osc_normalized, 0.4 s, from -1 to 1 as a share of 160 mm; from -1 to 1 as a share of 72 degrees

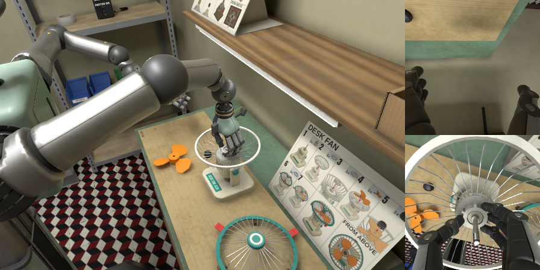R 619 7 193, -1 1 -100, 35 -94 -1, 39, tips 0 -24 143, 23 25 145, 0 34 147, -23 21 144. L 572 377 255, 76 11 -64, -3 99 13, 126, tips 0 92 134, 23 -91 135, 0 -90 136, -23 -90 136. Base. Camera 310 -696 850, 24 75 -61, 92 -37 -10

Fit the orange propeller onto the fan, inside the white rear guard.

[0.011, 0.000, 0.003, -0.004, 0.001, -0.202, 0.61, 0.000, -0.043, 0.032, 0.000, 0.016, 0.009, 0.000, 0.004, 0.005, 0.000, 0.012, 0.010, 0.000, 0.000, 0.000, 0.000, 0.000, 0.000, -1.00, 0.000, 0.000, 0.000, 0.000, 0.000, 0.000, 0.000, 0.000, 0.000, 0.000, 0.000, 0.000, 0.000, 0.000, 0.000]
